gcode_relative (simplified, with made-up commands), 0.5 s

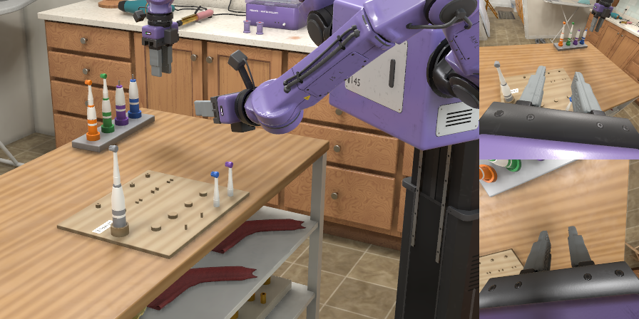R 355 -620 194, 1 -1 -100, -87 -49 0, 30. L 480 -38 281, 14 -96 -25, -99 -15 -1, 42. Base. Camera 1079 1251 742, -42 -83 -37, -89 45 0

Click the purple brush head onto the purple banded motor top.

T1 G91 G1 X3.3 Y117.7 Z-21.7 A0.2 B0.3 C1.6 S30.0
